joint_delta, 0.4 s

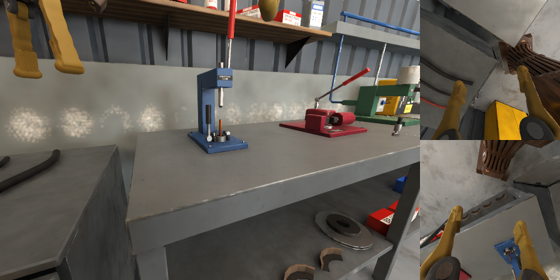R joints 133 14 80 96 131 88 -102, 365 -1 271, 0 0 -100, 0 100 0, 100. L joints 166 -19 -40 123 27 -62 -52, 315 357 227, -2 -1 -100, 0 -100 1, 100. Torso joints 345. Camera 174 37 187, 88 38 -27, 39 -92 -1

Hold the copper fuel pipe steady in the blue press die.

R499501498502499498499500 L498501500501502503499500 T458
